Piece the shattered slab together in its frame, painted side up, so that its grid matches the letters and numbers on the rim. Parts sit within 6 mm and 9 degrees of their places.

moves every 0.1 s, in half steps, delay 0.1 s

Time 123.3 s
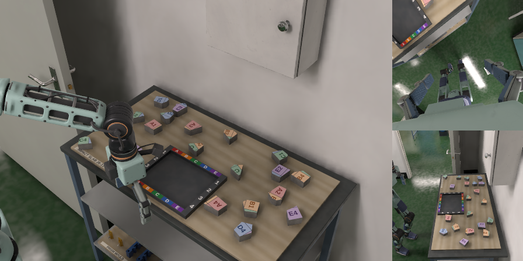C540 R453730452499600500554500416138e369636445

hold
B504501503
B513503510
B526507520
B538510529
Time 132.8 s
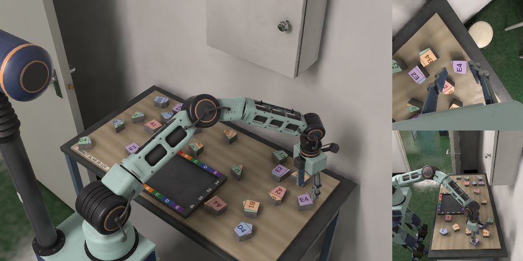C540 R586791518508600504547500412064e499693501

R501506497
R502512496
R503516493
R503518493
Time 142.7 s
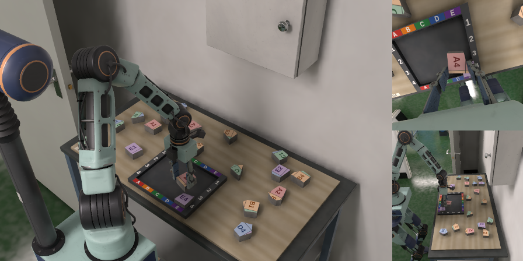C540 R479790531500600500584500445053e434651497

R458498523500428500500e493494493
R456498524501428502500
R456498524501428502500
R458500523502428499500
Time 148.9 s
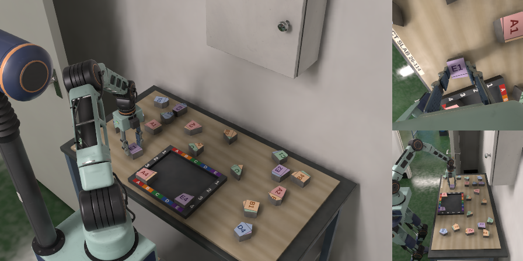C540 R431802585500600500575500566046e418676519

hold
R500500500500500500493
R500498500500500500504
R500490500
R500476500
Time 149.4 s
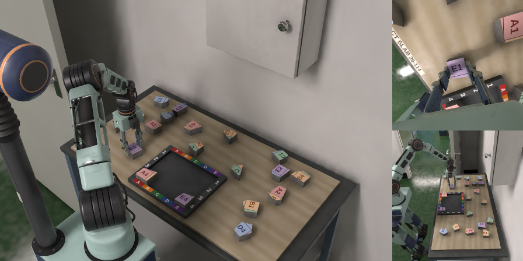C540 R431802585500600500575500566045e418676518

R503454498
R508438495500504500500
R531450482500518500500
R559472469500532500500
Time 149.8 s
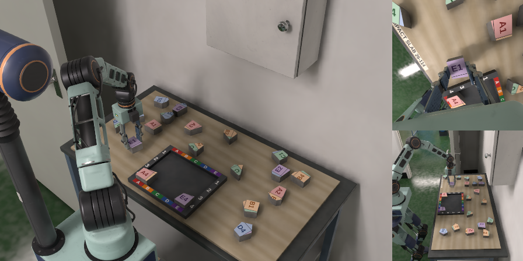C540 R434791583500600501579499561045e420669514

R581490456498544501500
R595496448498552501500e525480486
R600498444500556500500
R600498444500556500500
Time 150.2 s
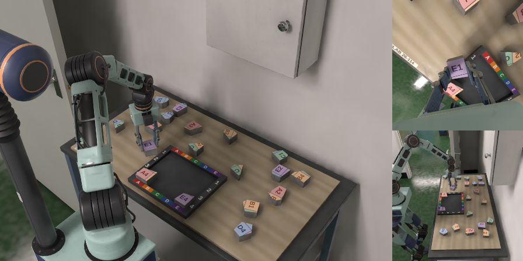C540 R453790573500600501596500528045e426664510

R598498445499556498500
R602500443499556498500
R598500445500554500500e532496498
R600498444500556500500e532500501
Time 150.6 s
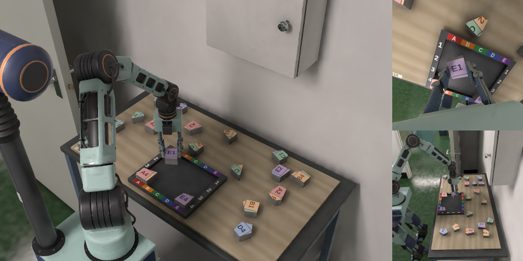C540 R475790561500600501599500486045e434662509

R600498444499556498500e535502503
R598500445499554498500e538506504
R585502451500548500500e535510506
R575504458500542500500
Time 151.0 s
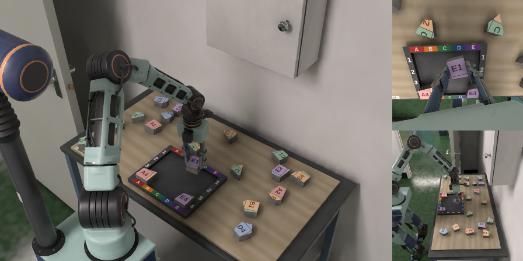C540 R496790549500600500585500447045e442663510

R547504474499528498500
R523504487499514498500
hold
R502498499
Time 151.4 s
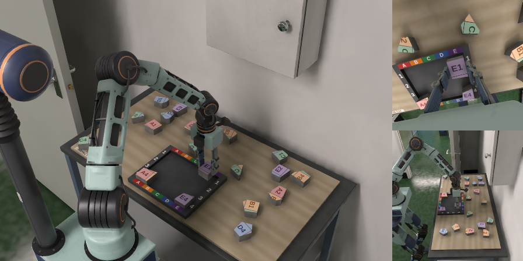C540 R503791545501600500577500436045e445664511

hold
hold
R500502500
R499508498
R499516498
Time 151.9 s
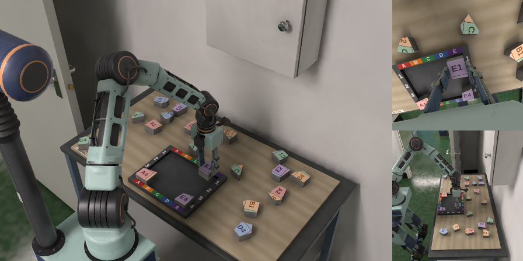C540 R503791545501600500577499436045e445664511

R500522500
R501524502
R501526502
R504524499
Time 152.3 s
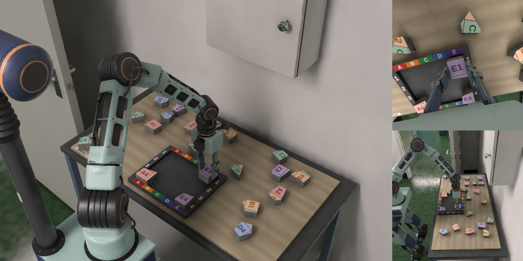C540 R503797545501600500577499436045e447667513

R504522499
R502514499
R502508499500500500510
R500504500500500500507
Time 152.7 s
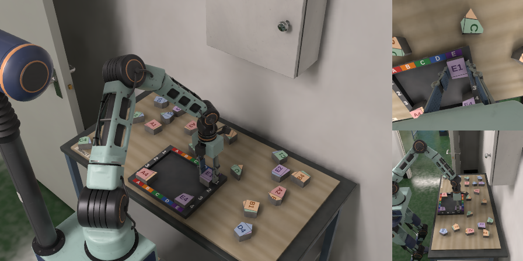C540 R504801545501600500577499436045e449669515

R500500500
hold
hold
hold
R500480500
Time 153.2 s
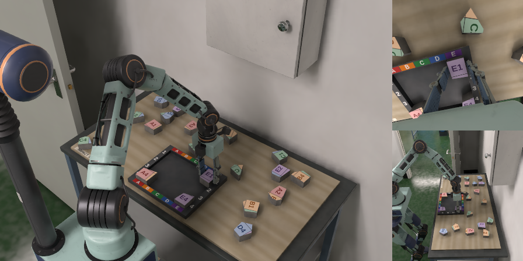C540 R504801545501600500577499436053e449669515

R506462501500496500500
R525462502500482500500
R548476504498466501520e530502495
R576490507498448501500e555516500
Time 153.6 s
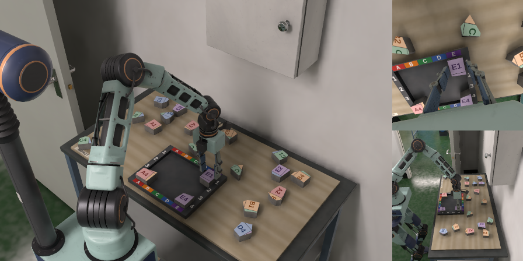C540 R507794545501600500583499444053e451667512

R598496510500432500500e577526500
R608500511500426500500e584534497
R605502510500426500500e584538493
R606502512502424499500e583542489
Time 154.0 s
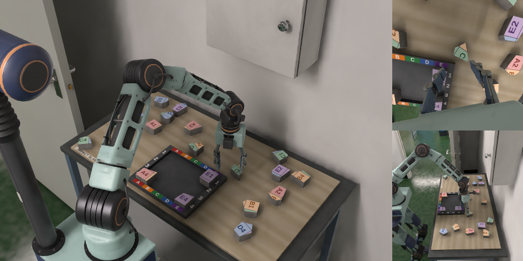C540 R528794548500600499600500491073e469674512

R606500512502424499500
R606500512502426499500
R606500512502426499500
R595502510502432499500
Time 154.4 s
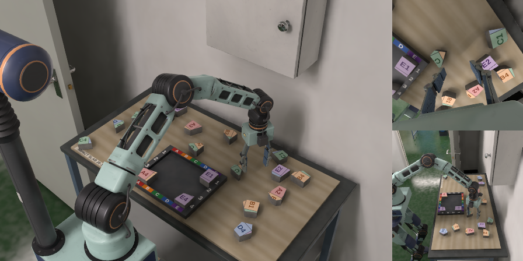C540 R551794550499600499589501547073e488687508

R580500510502444496500
R552500507502464496500
R525500505502482499500
R509498503502492499500
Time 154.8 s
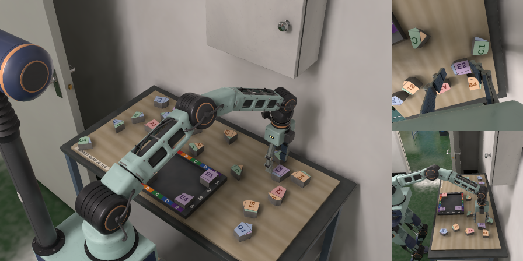C540 R566794552499600500567501575073e497698505

hold
hold
hold
R500512500
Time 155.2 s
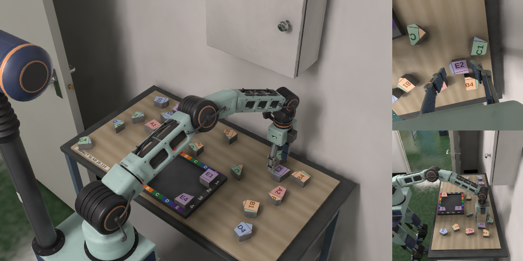C540 R567794552500600500565500576073e497698505

R500524500
R499532498
R500532500
R500526500
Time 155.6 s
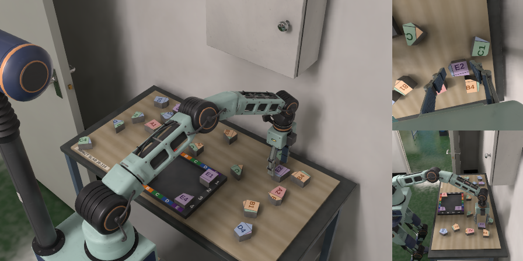C540 R567799552500600500565500576073e498701506

R502518499500500500478
R502508499
R500504500
hold
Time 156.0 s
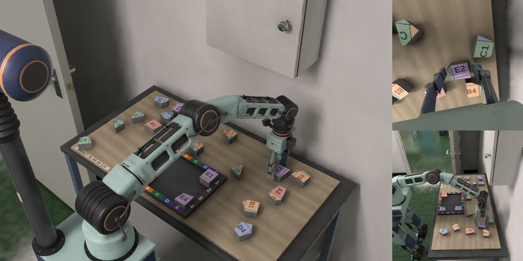C540 R567802552500600500565500576060e498703506

hold
hold
R498492501500500500492
R498478501
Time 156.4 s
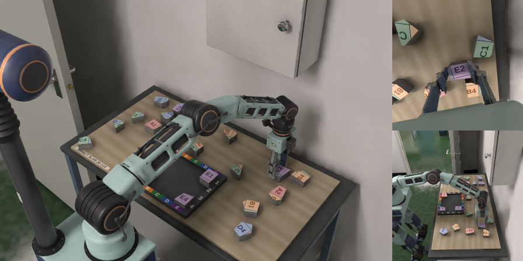C540 R567802552500600500565500576058e498702506

R497452499500502500500
R491438497500506500500
R465446494500522500500e462438508
R433468489500542500500
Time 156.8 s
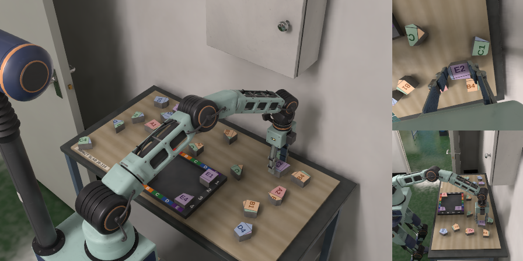C540 R565793551500600501568500573057e494693506

R405486483500558500500
R390494478498566501500
R384500476498572501500
R382500477498572501500
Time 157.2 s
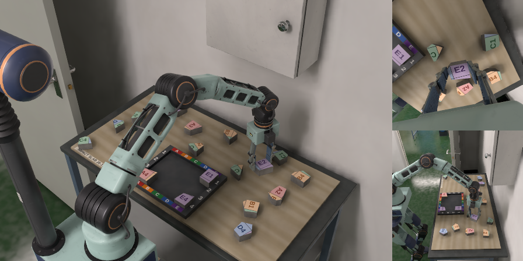C540 R544790548501600501593499536057e476674508

R380500478499574503500e410452509
R382498477498572504500
R383500478498572504500
R383500478499572503500
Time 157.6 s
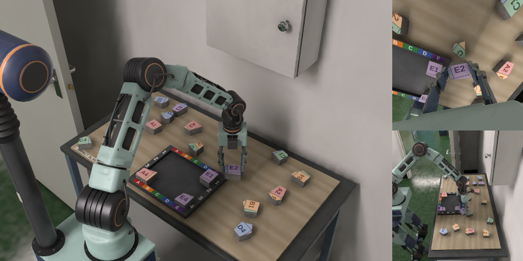C540 R518790543501600501598499482057e456664508

R396502480498566501500
R413504483498554501500
R443506489498536501500e455494501
R472504494498518501500e477500505
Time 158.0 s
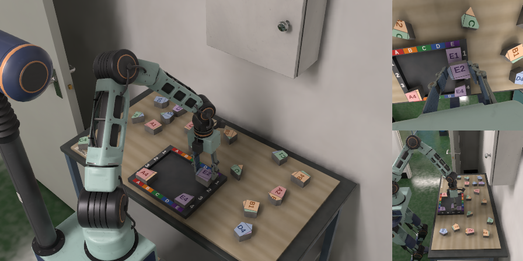C540 R497791539501600500580499440057e442659506

R491502497499506503500e495502503
Re500502500
hold
hold
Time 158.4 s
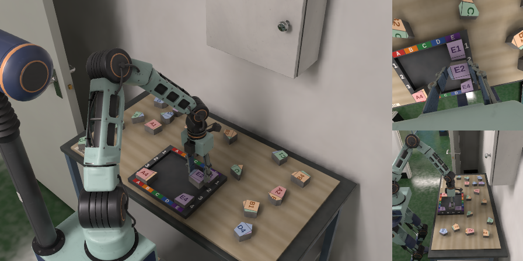C540 R495791538500600500577500436057e441659506

R499502503
R499508503497500499500
R500516500
R500522500
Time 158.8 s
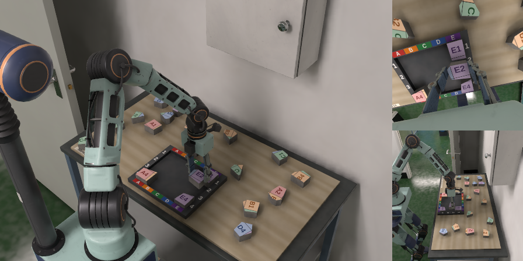C540 R495792538501600499577499436057e441661508

R502524499
R502526499
R502524499
R505522497
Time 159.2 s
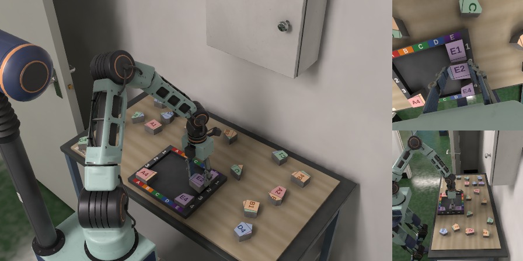C540 R495798538501600498577499436057e443664510

R503514498
R500508500500500500510
R500502500500500500507
hold
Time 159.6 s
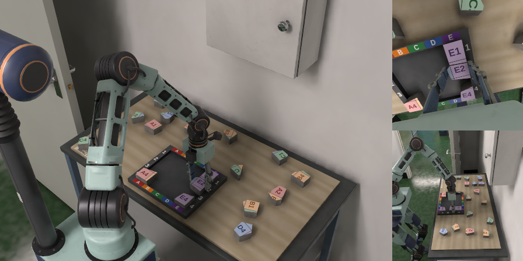C540 R496801538501600498577499436062e444665511

hold
hold
hold
R500480500
R507462500
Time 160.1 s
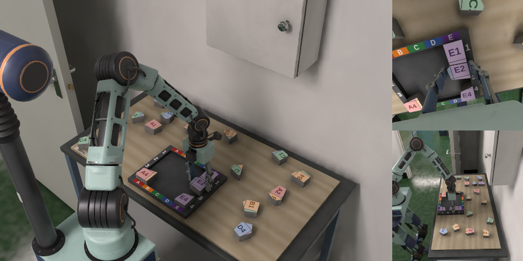C540 R496801538500600498577499436065e444664511

R530462502503502498500
R560474504505502497506
R593486506505502497500
R616496506507504496500
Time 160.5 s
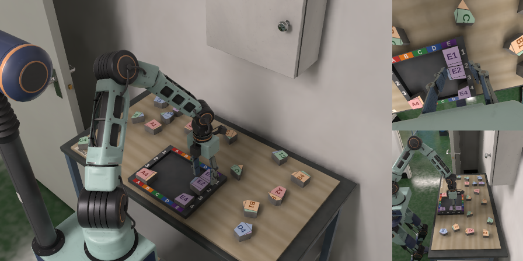C540 R505793539502600501577499436067e449663509

R629500507509504492500e569532510
R629500507509504492500e569534507
R629500507509504492500e574538504
R629500507509504492500e574540500
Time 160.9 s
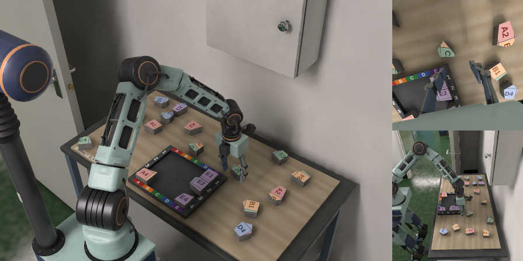C540 R533793540507600506575499433071e465671511

R630500508511504491500e575544494
R628500510511504491500
R628502510509504492500
R625500509509504492500
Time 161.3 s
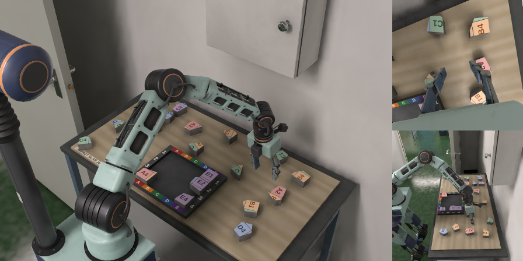C540 R561793542512598513573500431071e482682509

R613500508509504492500
R594500505509504492500
R563500504
R529500505
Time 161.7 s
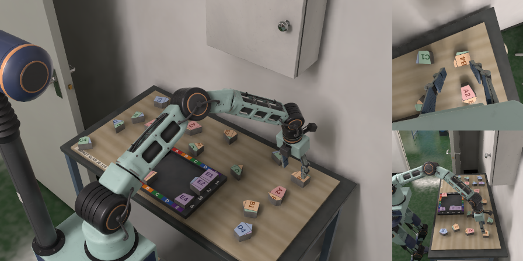C540 R584794543517597517570500429071e495694505

R510498505502500496500
hold
hold
hold
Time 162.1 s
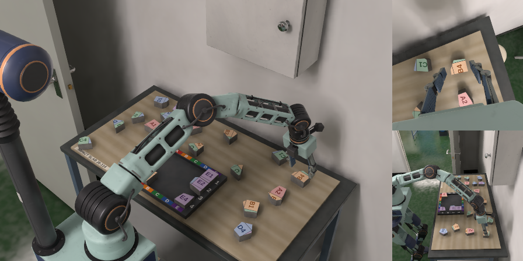C540 R586793544518597518570500429071e496694504

R500512500
R500526500
R500534500
R498534501
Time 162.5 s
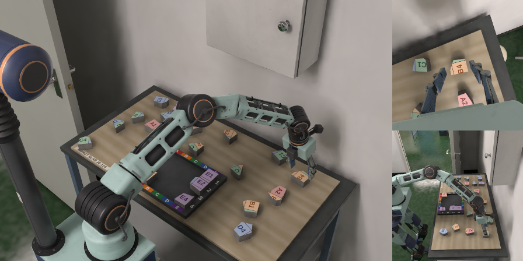C540 R586797544518597518570500429071e497696505

R498528501
R500520500500500500478
R502508499
R500504500
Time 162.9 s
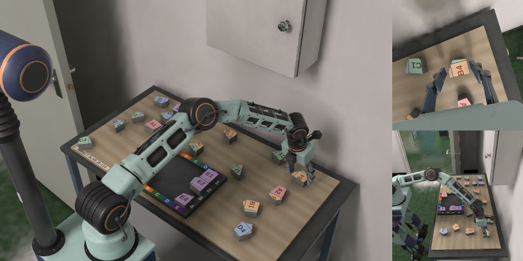C540 R586802544518597518571500429066e498699505

hold
hold
hold
R500492500500500500493
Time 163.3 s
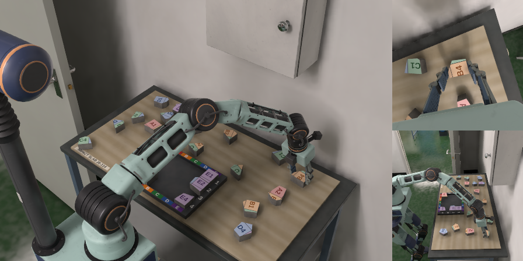C540 R586803544518597518570500429055e498699505

R498478501500500500504e492490505
R498452501500502500500
R490436499500504500500
R461448499500512500500
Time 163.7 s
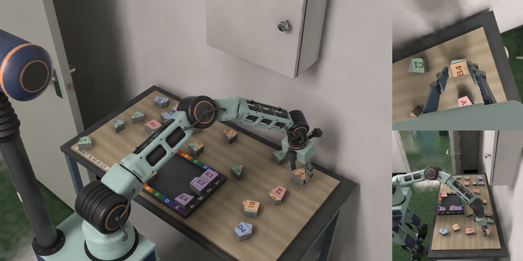C540 R586796544519597518570500428055e495694505

R428470499500522500500
R400488501500532500500
R385496499498538501500
R376500497498540501500e390456536
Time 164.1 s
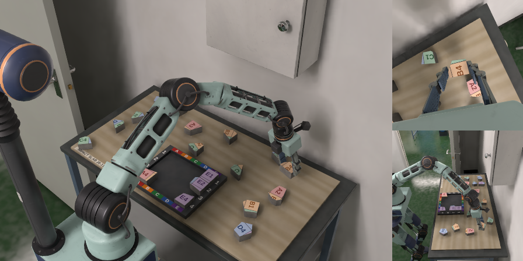C540 R568790544522596515555500416055e476679511

R375500498498540501500e387466531
R376498500499540503500e388474526
R377500499499540503500
R376500500498540501500
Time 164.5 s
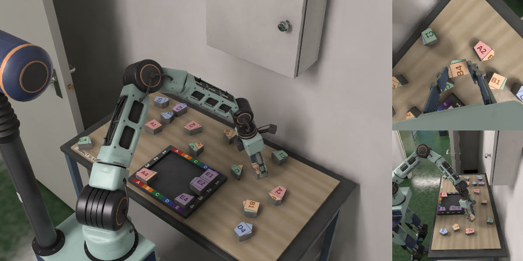C540 R541790543525596508527501404055e451672516

R376500500498540501500
R377500502498540501500
R377500502498540501500
R376500500498540501500e382518496
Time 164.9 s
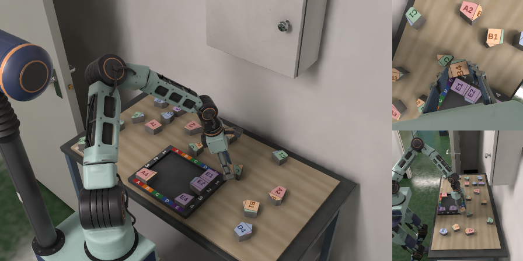C540 R514790543526596499497500400055e426672517

R377500499500540500500e383522488
R377502499500540500500e390524481
R377502499499540503500e398526476
R377500499499540503500
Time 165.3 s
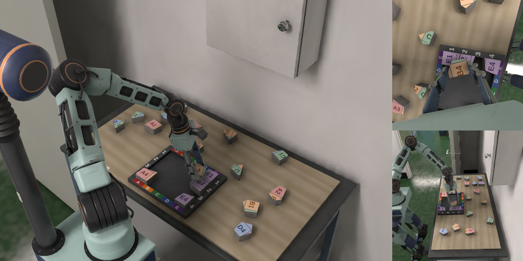C540 R487790542525596492467501406055e401676512

R379500500498540501500
R393502501498534501500
R412506500500528500500
R442506499501520502500
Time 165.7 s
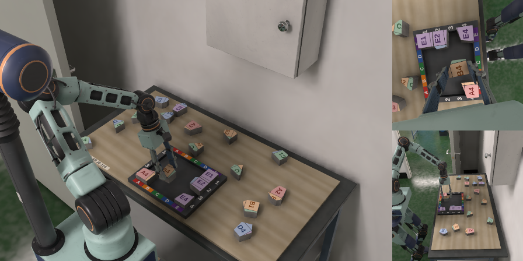C540 R462790542522596485443500418055e385681505

R468504499499510503500
R490502499499504503500
R498500501
hold
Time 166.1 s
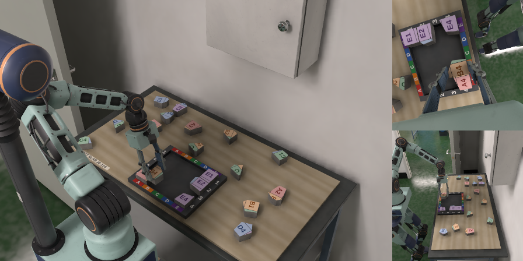C540 R456791542520596483436500423055e383682504

hold
R500502500499500498500
R499508503
R499516503
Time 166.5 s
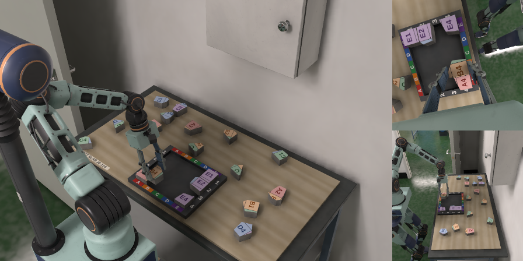C540 R456792542521596483436500423055e383683504

R500520500498500501500
R500524500
R499526498e497518509
R499524498
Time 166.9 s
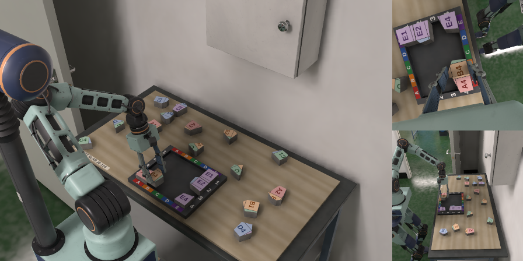C540 R456797542520596482436499423055e383686507

R496520498
R497514499
R498508501500500500510
R500502500500500500506
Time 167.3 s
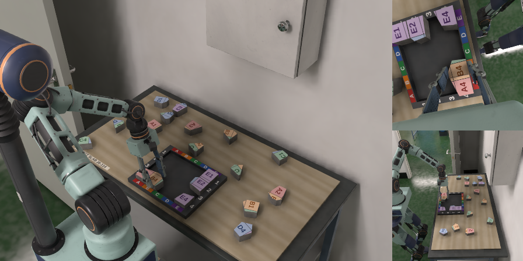C540 R455801542520596482436499423055e383688508

R500500500
hold
hold
hold
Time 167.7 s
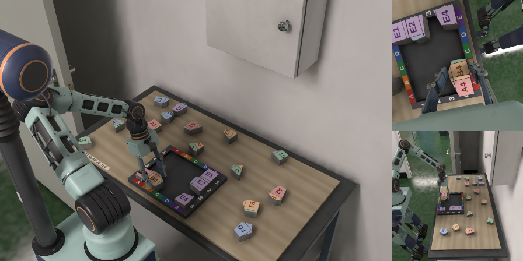C540 R455801542520596482436499423061e383688508

R500480500
R499462506500498500500
R496462524500488500500
R495474551500474500506
